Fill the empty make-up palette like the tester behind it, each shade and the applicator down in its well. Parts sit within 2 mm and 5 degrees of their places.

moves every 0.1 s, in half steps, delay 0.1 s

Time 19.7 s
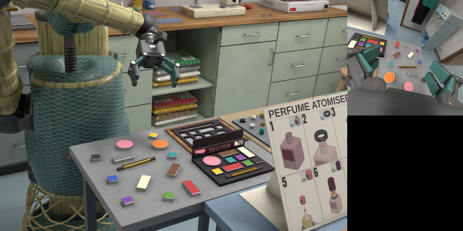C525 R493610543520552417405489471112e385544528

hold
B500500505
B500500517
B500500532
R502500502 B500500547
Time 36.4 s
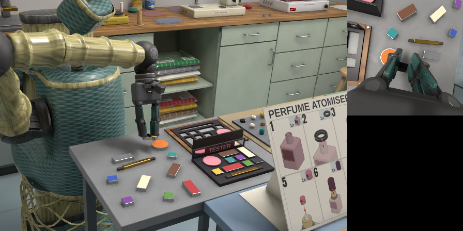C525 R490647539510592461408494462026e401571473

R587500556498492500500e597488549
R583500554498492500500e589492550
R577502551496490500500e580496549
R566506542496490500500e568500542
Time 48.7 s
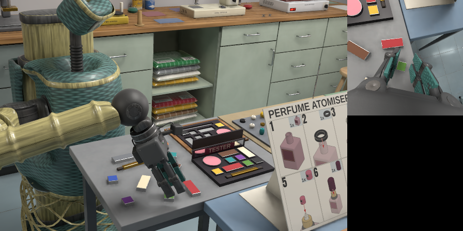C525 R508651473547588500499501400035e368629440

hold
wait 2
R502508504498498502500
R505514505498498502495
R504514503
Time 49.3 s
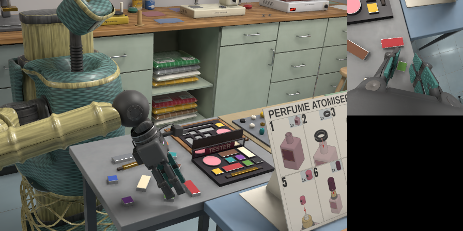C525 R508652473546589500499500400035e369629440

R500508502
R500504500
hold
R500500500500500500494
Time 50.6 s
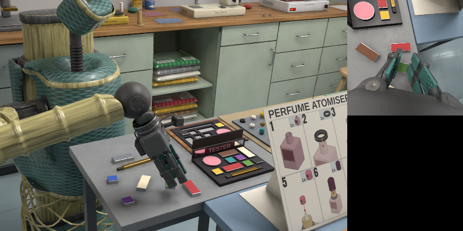C525 R509648481547588501506499400026e371626440

R511496609498484496500
R512498611498484496500
R511500609498486498500
R513500609498486498500e560478509
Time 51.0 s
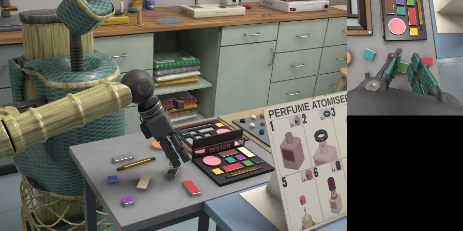C525 R511647504549587505516496401026e380622441

R517500609500484496500e566484510
R519500608500484496500e570482514
R521498606500486496500e575476519
R525500608500484496500e579476523
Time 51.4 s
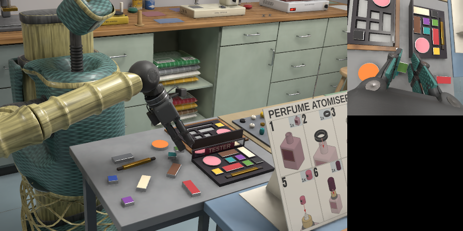C525 R514647527550586509527494404026e394617444

R529500605500484496500e584478526
R531500603500486498500e586478530
R532500599500486496500e585478534
R531502593500484496500e579484533
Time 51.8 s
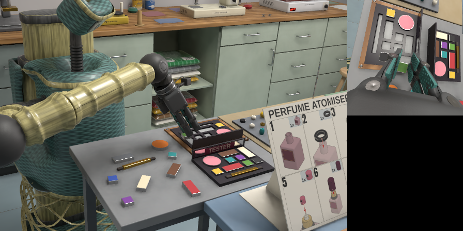C525 R520647550550585513537493407026e412612449

R525506575500484496500e566494528
R519510558500486496500e551504520
R513512537500490496500e531508510
R504514518500492498500
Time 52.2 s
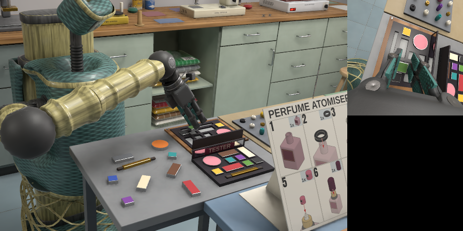C525 R525648565551584518546491412026e426609455

R501510506
hold
hold
hold
R500502498
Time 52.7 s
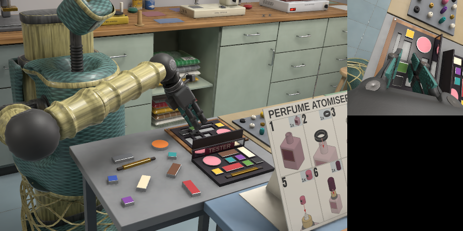C525 R526650566551584519548490413026e428611456

R502504498
R502506500
R500506500
R496504502
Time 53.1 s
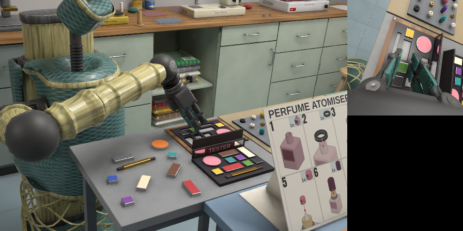C525 R526651566551584519548490413026e428611456

R496504502500500504500
R502508500504500516500
R508508497509500523500
R506506499508500517500
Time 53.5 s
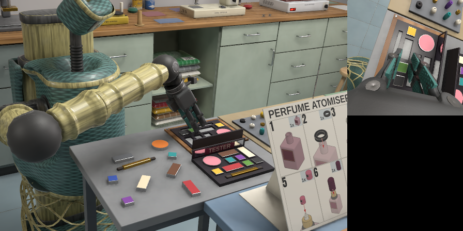C525 R526652566545587521549496413026e429612456

R502502500
hold
hold
R500500500500500500506
hold
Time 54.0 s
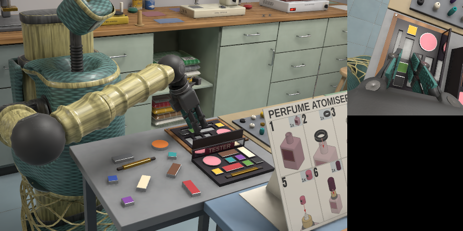C525 R526653566540588523549500413026e431613456

hold
hold
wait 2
R500488500498502500500
R499478494498506500500
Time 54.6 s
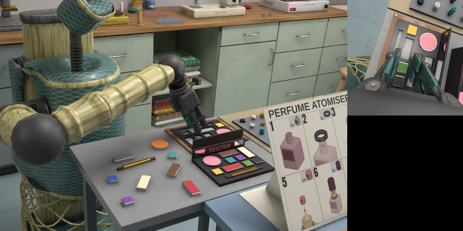C525 R526653566540588523549500413032e431613456

R489478473500518500500
R477486446502530500500
R466490423500536500500
R463494414500536500500e418488476
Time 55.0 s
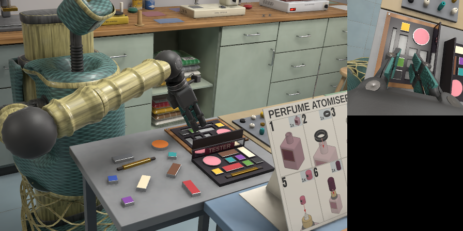C525 R524649560543589518538500407032e425609455

R461498410500536500500e418496476
R461500410500538502500e419496478
R461500410498538502500
R461500410498538500500
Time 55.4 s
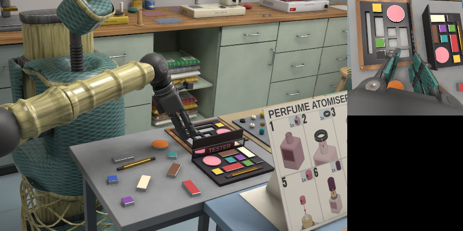C525 R516648541546589506511501401032e407607450

R459500410500536500500
R459500410500536502503e424502489
R461500408500538502500e431504492
R461500410498538500500e431502494
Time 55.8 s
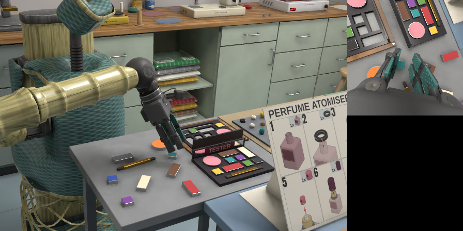C525 R507648521546589493484501401032e389607447

R459498410498538500500e431500498
R459500410500536500500e434502500
R459500410500536502500e437504500
R457500411498538502500e442504501
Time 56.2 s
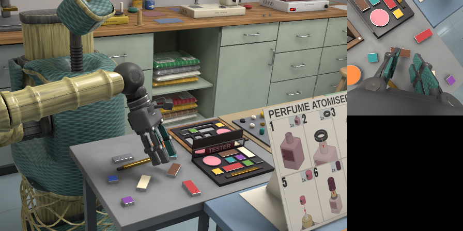C525 R499648502542589481457501410035e374608446

R457500411498538502500e446506503
R459500410500538500500e448506504
R459500412500538500500e452506504
R460502416498538500500e458506505
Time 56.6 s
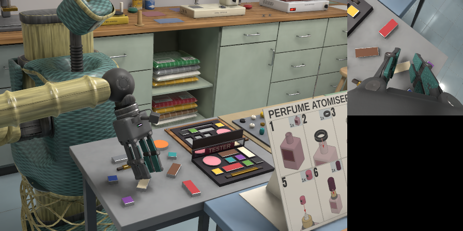C525 R489648482535589470434501425035e361609447

R465504428498538500500e470504504
R473508443500536502500
R483510464500528502500
R492512483498520500500
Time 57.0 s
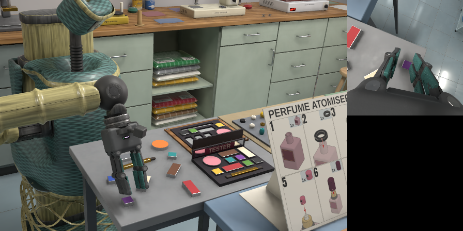C525 R482649466525589462416501446035e354611447

R497508494
hold
hold
hold
